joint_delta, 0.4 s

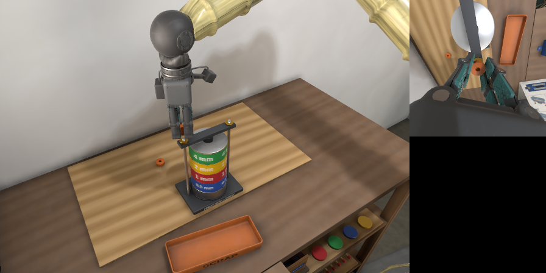R joints 132 41 53 104 119 78 -144, 723 -204 283, 0 0 -100, -23 97 0, 24. Torso joints 596. Base. Camera 552 348 748, 16 -74 -65, -98 -18 -3

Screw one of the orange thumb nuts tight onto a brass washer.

R494504500506493491490491 B500500500
